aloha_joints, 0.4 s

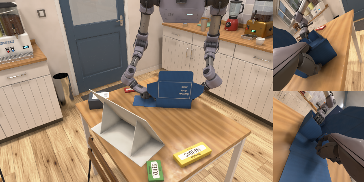R joints -15 13 88 73 -68 -107, 286 -180 11, 20 30 -93, 11 94 32, 0, tips 33 78 94, 26 110 121, 5 40 64, -11 37 58, -27 36 55. L joints -23 -1 101 48 -78 -95, 214 123 21, 1 -18 -98, -10 98 -17, 3, tips 15 -44 120, 22 -62 124, 5 -62 124, -12 -62 121, -32 -64 109. Torso joints 643. Base. Camera 1445 123 810, -82 -27 -51, -29 96 -4
[-0.404, -0.012, 1.756, 0.831, -1.358, -1.657, 0.03, 0.015, -0.044, 0.120, 0.022, -0.062, 0.124, 0.005, -0.062, 0.124, -0.012, -0.062, 0.121, -0.032, -0.064, 0.109, -0.268, 0.219, 1.538, 1.268, -1.192, -1.876, 0.00, 0.033, 0.078, 0.094, 0.026, 0.110, 0.121, 0.005, 0.040, 0.064, -0.011, 0.037, 0.058, -0.027, 0.036, 0.055, 0.643, 0.000, 0.000, 0.000]

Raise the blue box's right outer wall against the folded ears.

[-0.402, -0.009, 1.742, 0.831, -1.353, -1.663, 0.00, 0.016, -0.062, 0.112, 0.020, -0.042, 0.116, 0.005, -0.054, 0.121, -0.012, -0.060, 0.120, -0.033, -0.064, 0.109, -0.269, 0.429, 1.487, 1.503, -1.207, -1.840, 0.00, 0.033, 0.078, 0.094, 0.027, 0.110, 0.121, 0.005, 0.040, 0.064, -0.011, 0.038, 0.059, -0.027, 0.036, 0.055, 0.643, 0.000, 0.000, 0.000]
